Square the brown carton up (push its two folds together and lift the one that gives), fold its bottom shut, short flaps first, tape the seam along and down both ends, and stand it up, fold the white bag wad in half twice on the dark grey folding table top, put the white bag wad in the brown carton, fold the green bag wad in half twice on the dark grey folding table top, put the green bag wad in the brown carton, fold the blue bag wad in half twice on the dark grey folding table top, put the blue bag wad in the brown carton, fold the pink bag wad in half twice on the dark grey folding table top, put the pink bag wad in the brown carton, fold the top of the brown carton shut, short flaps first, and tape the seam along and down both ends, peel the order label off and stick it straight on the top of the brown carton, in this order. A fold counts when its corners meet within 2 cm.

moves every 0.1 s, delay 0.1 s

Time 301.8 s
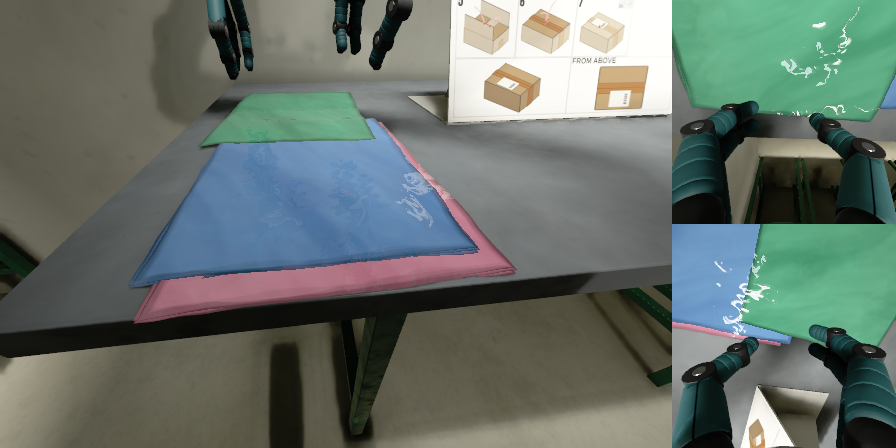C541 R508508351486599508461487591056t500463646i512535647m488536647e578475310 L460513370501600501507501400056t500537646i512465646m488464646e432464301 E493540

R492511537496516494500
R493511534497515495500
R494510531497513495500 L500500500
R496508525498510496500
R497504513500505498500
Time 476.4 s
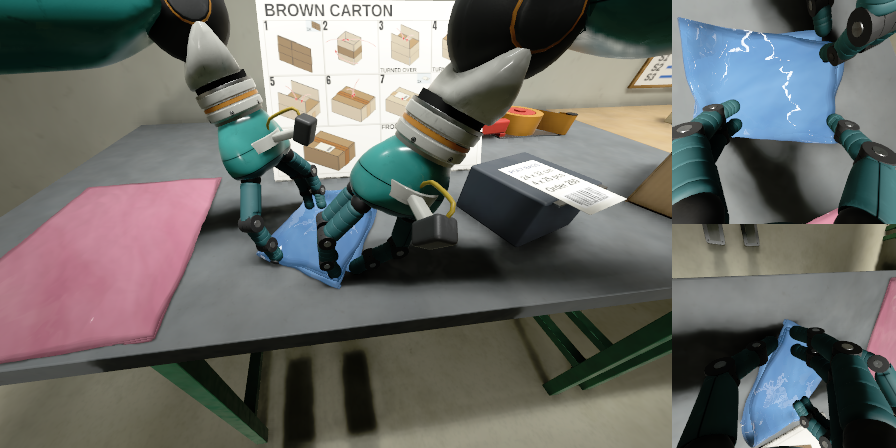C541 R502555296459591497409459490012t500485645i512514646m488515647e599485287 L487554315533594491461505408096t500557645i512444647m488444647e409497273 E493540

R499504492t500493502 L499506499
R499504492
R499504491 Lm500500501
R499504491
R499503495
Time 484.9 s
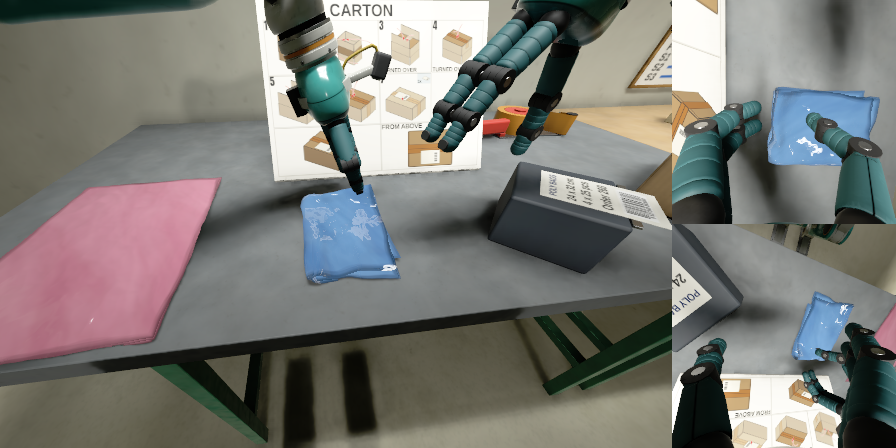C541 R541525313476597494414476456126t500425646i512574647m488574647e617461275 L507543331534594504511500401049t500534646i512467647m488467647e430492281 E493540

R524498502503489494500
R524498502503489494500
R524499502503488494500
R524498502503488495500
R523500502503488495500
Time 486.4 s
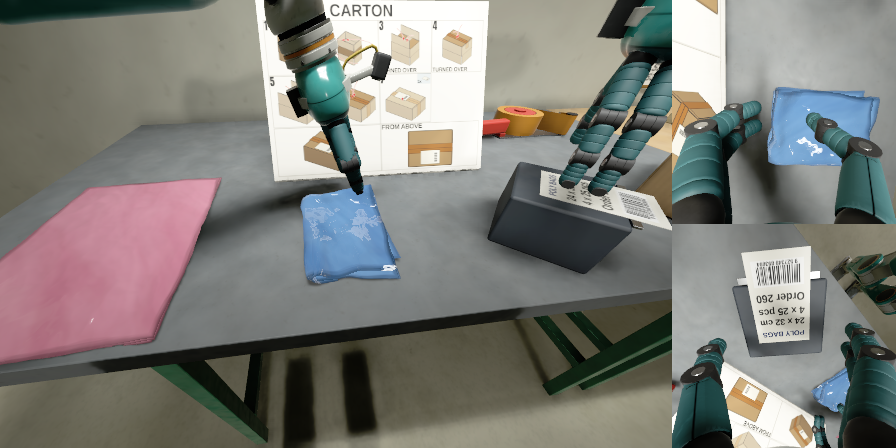C541 R571531315499600499440499420126t500425646i512574647m488574647e625457265 L507543331534594504511500401049t500534646i512467647m488467647e430492281 E493540

R502502500
hold
hold
hold
R501512499500499500500
R501522499
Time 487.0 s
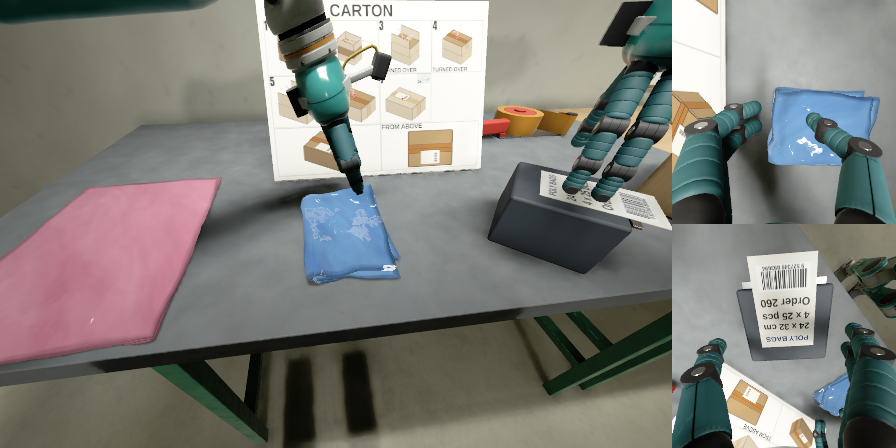C541 R572532315500600500441500419126t500425646i512574647m488574647e626457264 L507543331534594504511500401049t500534646i512467647m488467647e430492281 E493540

R501523499
R501517500
R501514500e499503502
R500514500e498503503
R499514500
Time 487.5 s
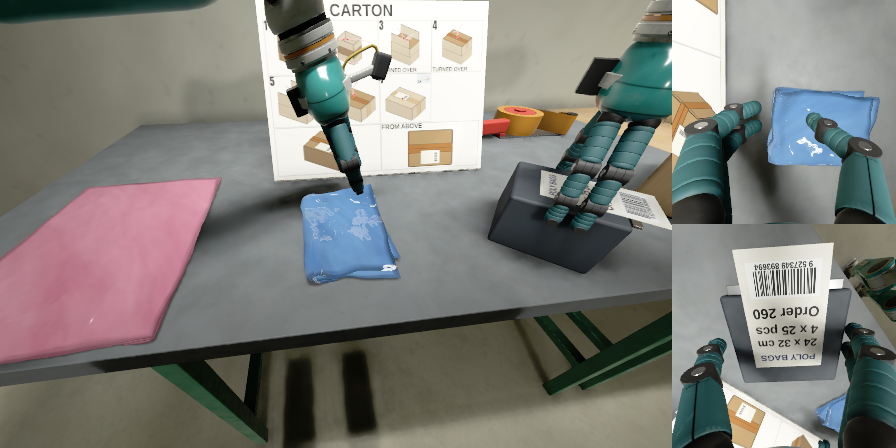C541 R573543315500600500441500419126t500425646i512574647m488574647e625461265 L507543331534594504511500401049t500534646i512467647m488467647e430492281 E493540

R500513500
R501509500
R501504501m500499500
Ri500497501
Rt500504500i500497501
Rt500512500
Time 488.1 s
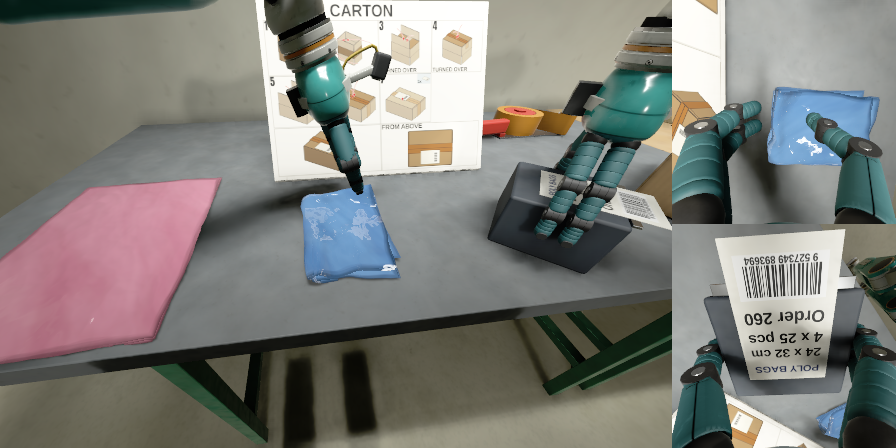C541 R573547315500600500442500419126t500425646i512576646m488576646e625463266 L507543331534594504511500401049t500534646i512467647m488467647e430492281 E493540

Ri500498501
Rt500505502i500494503m500493503
Rt500509504i500483505m500483505
Rt500521506i500473507m500474507
Rt500526505i500473506m500475506
Rt500527504i500478505
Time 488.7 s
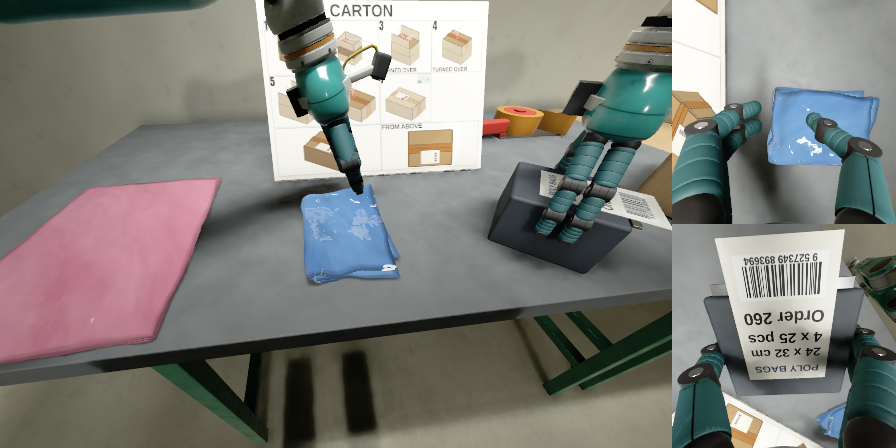C541 R573547315500600500442500419120t500433647i512571647m488570647e625463266 L507543331534594504511500401049t500534646i512467647m488467647e430492281 E493540

Rt500526504m500479505
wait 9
R500502504500505500500
R499502507500510500500
R498501509500513500500
R497501511500515500500
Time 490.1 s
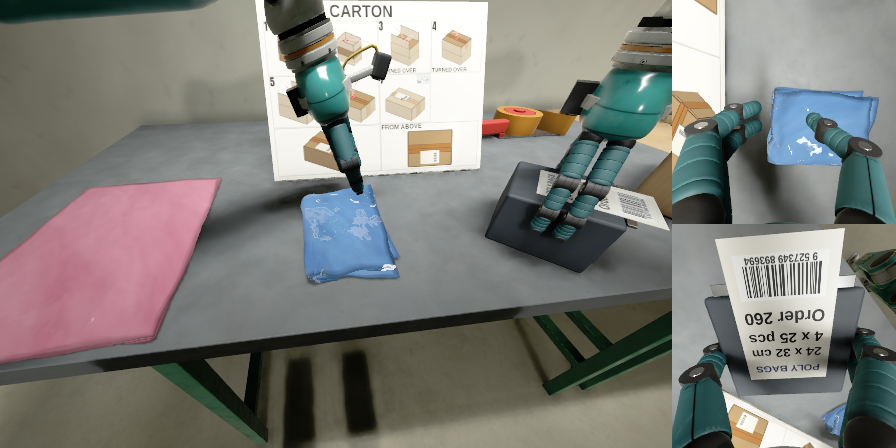C541 R572547316500600500437500423118t500435647i512571647m488571647e625464267 L507543332534594504511501401049t500534646i512467647m488467647e430492282 E493540

R496501512500516500500
R496501513501516500500i500478506m500477506
R496501514501516500500
R496501515500516500500
R496501515500517500500
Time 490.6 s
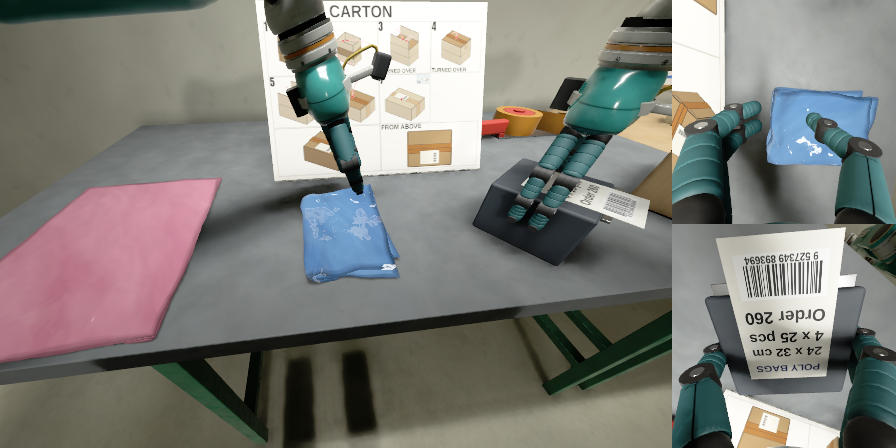C541 R571547318500600500423500436118t500435648i512571647m488571647e623465269 L507543332534594504511501401049t500534646i512467647m488467647e430492282 E493540

R496501515501517500500
R498500513500515500500
R498500513500514500500
R499500511500511500500
hold
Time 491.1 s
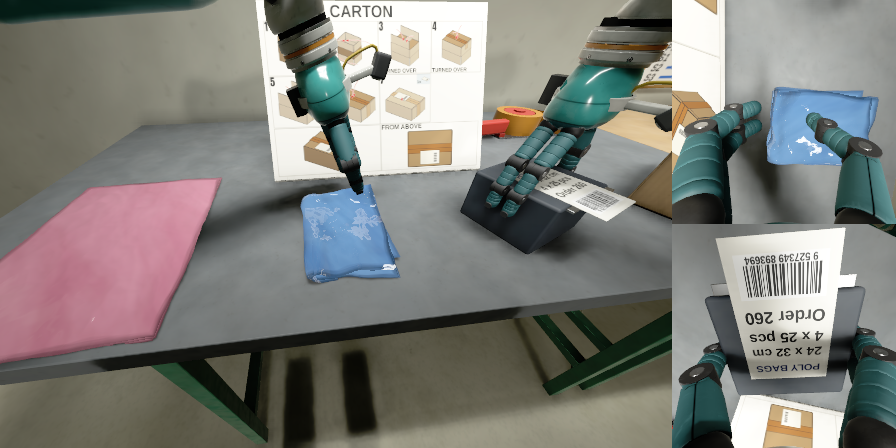C541 R569547322500600500410500456119t500435648i512571647m488571647e621466272 L507543332534594504511501401049t500534646i512467647m488467647e430492282 E493540

hold
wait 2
R500501505t500512503i500489504m500489504
R500501503t500501500i500500501m500500501
R500500502t500499500i500501500m500501500
R500499501t500498501 L501502501
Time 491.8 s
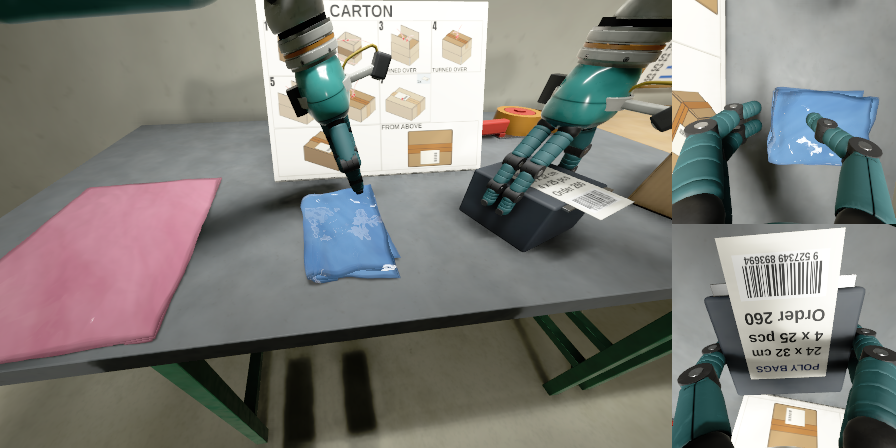C541 R569547322500600500409500458124t500433647i512574646m488574646e621467272 L507543332534594504511501401049t500534646i512467647m488467647e430492281 E493540

R500491500i500498501m500498501 L502506501
R500481500t500501501 L504511501
R500476500 L504514501
R500476500t500497499e501486498 L504514501
R499478499t500495499i500501500m500501500 L504512501
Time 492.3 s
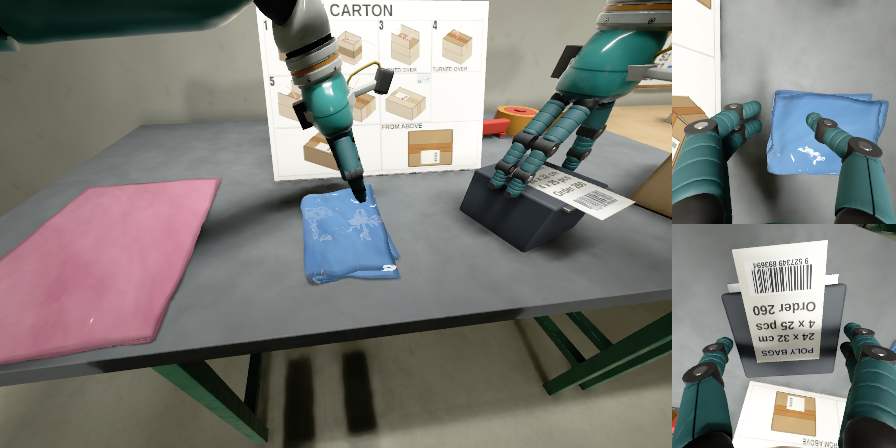C541 R569539322500600500409500460124t500432648i512573647m488573647e622464270 L509548332534594504511500401049t500534646i512467647m488467647e432494281 E493540

R497479499t500499498i500496500m500496500 L503509501
R492482497499503503500t500508499i500489500m500488500 L502509501
R487485495498505507500t500509499i500489500 L501507500t500495500i500504500m500504500
R483487495497506509500t500509499i500490499m500490499 L501505500i500505500m500505500
R482489494497506509500t500507499i500490499m500490499 Lt500495500i500505500m500505500
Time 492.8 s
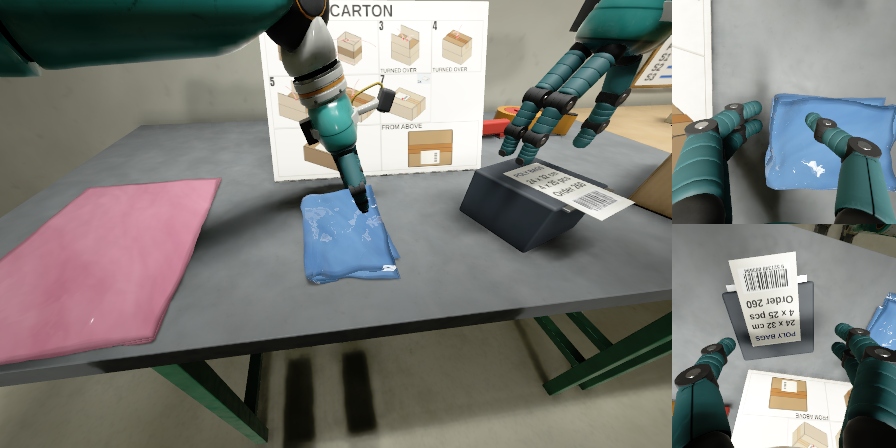C541 R565529321493600499407493464108t500437646i512562647m488562647e622459269 L510553332534594504511500401045t500531646i512469647m488469647e434496280 E493540

R481491494498506508500t500506500i500489500m500489500 L500500500t500494500i500505500m500505500
R480494494498506508500t500505500i500488500m500488500 Lt500494500i500505500m500505500
R478497493498505507500t500506500i500488500m500488500 Lt500494500i500505500m500505500
R478500493498505507500t500507500i500488500m500488500 Lt500494500i500505500m500505500
R478501494498505507500t500508500i500488500m500488500 Lt500494500i500505500m500505500
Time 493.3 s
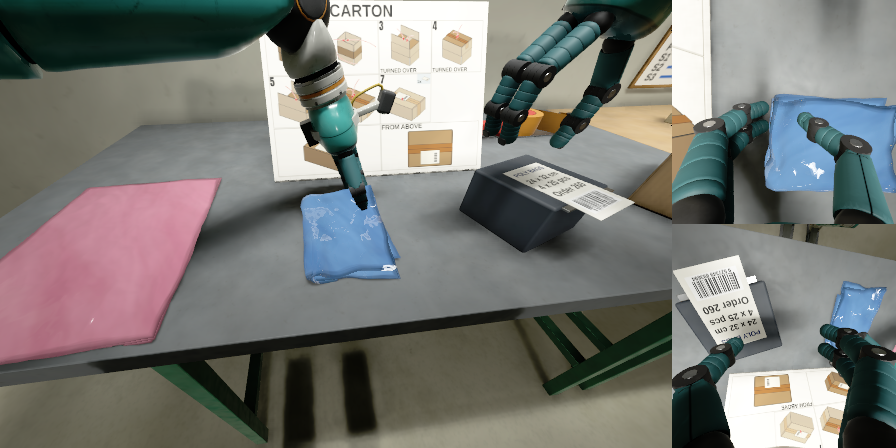C541 R554525318479598496406479475082t500446646i512545647m488545647e622459269 L510553332534594504511500401029t500523646i512476647m488476647e434496280 E493540

R478501494498505507500t500509500i500488500m500488500 Lt500494500i500505500m500505500
R477501494498504506500t500509500i500488500m500488500 Lt500494500i500505500m500505500
R477502494498504506500t500509500i500488500m500488500e496502505 Lt500494500i500505500m500505500
R478503494498505507500t500509500i500494500m500494500 Lt500494500i500505500m500505500
R480504494498505507500t500512500i500495500m500495500 Lt500494500i500505500m500505500
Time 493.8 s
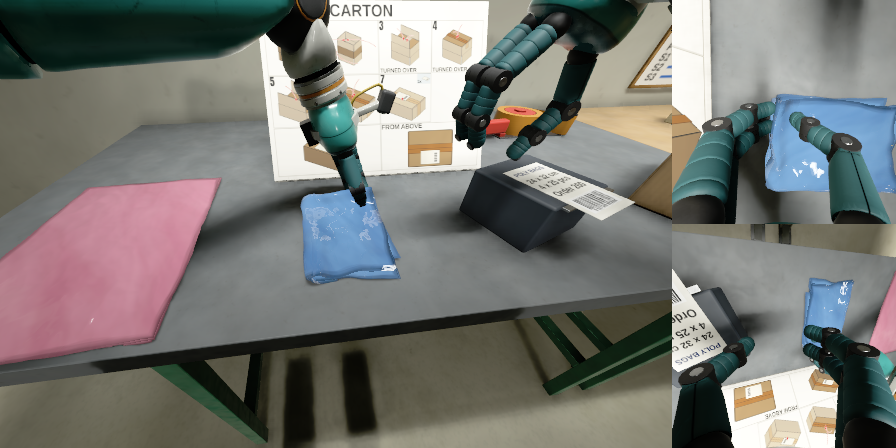C541 R541526314467594495407467484051t500459646i512528647m488527647e620461272 L510553332534594504511500401013t500514646i512484647m488483647e434496280 E493540

R484506495499504505500t500512500i500496500m500496500 Lt500494500i500505500m500505500
R487508496499502504500t500512500m500497500 Lt500494500i500505500m500506500
R490509497t500506499i500493499m500493499 Lt500494500i500505500m500506500
R492508498500501501500t500503500i500499500m500499500 Lt500494500i500505500m500506500
R493509499t500502500 Lt500494499i500506499m500507499
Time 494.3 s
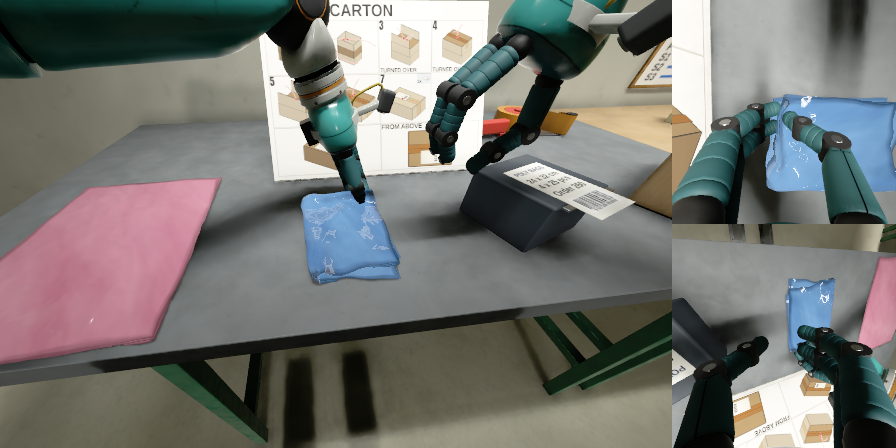C541 R534529312460591495409459490031t500474646i512523647m488522646e619465273 L510553332534594504511500401001t500507646i512489647m488489647e434496280 E493540

R494510499 Lt500497499i500507499m500508499
R495511499 Li500508499m500509498
R495511498m500501500 L500499500t500491496i500506497m500507497
R496511499 L498494500t500480490i500514493m500514493
R496511499 L495487500t500471483i500520489m500521489
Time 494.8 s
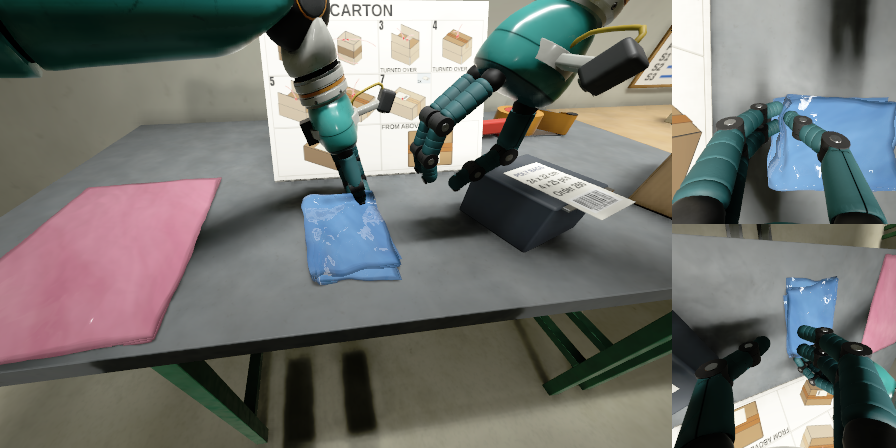C541 R530535311459591496409459490030t500476646i512523647m488523647e617468275 L510552332534594504511500401000t500508648i512491648m488492648e434496280 E493540

R496511499 L494484499t500469481i500523488m500524487
R495512498 L493484499
R495512498 L492485499500500497500e486493500
R496511499 L491487499500500494500
R497506500 L490488499501500493500
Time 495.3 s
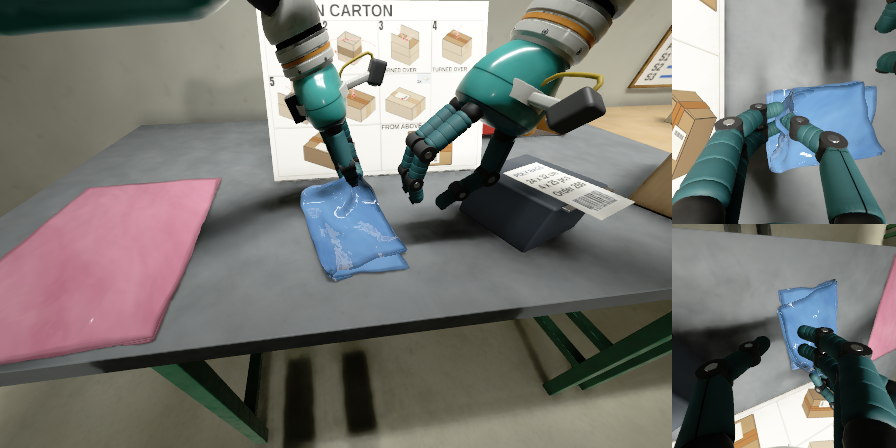C541 R527541311459591496409459490030t500476646i512523647m488523647e615472276 L506544332537593504511500401000t500504646i512492647m488493647e429493281 E493540

L489488499501500492500
L489488499501500492500
L490489499501500493500
L494493499500500496500
hold
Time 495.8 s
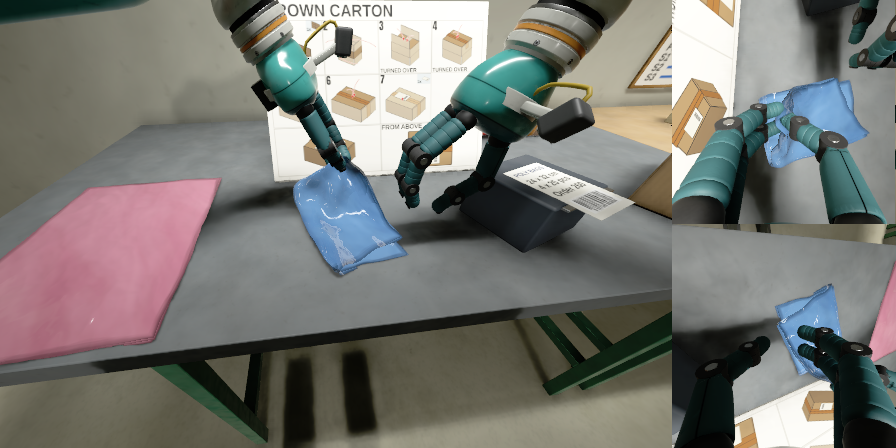C541 R527542311459591496409459490030t500476646i512523647m488523647e615473277 L501538331549587506511500401000t500504646i512492647m488493647e419495277 E493540

hold
hold
L496500495
R500501501500499500500 L490499491
R496504506500493500500 L487499489
